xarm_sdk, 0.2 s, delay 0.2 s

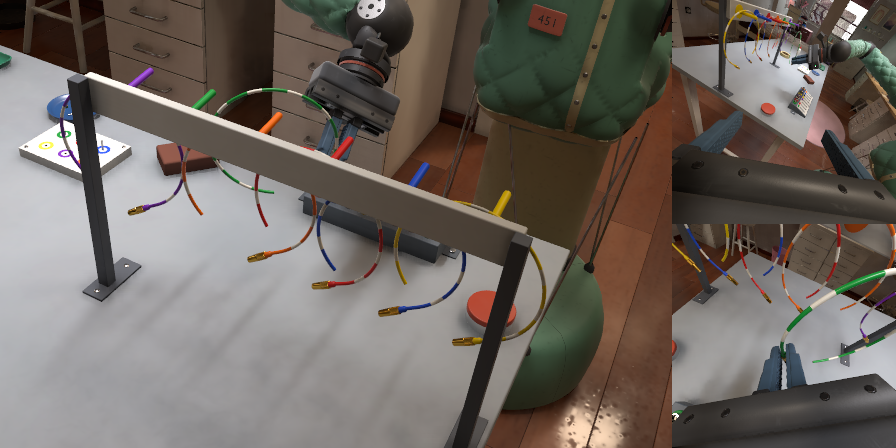R 792 -193 950, 80 4 -60, 36 -83 42, 8. L 698 307 1021, 17 -91 -37, -95 -25 18, 110. Camera 1531 101 1494, -73 -27 -62, -40 91 8
right.set_servo_cartesian([791.9, -193.1, 949.7, 145.0, -42.6, 48.9])
right.set_gripper_position(60)
left.set_servo_cartesian([698.5, 306.6, 1021.5, 153.6, -65.9, -50.7])
left.set_gripper_position(850)

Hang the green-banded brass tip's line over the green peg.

right.set_servo_cartesian([830.7, -229.6, 968.9, 132.8, -41.2, 42.1])
right.set_gripper_position(0)
left.set_servo_cartesian([698.1, 306.8, 1021.7, 153.5, -66.0, -50.6])
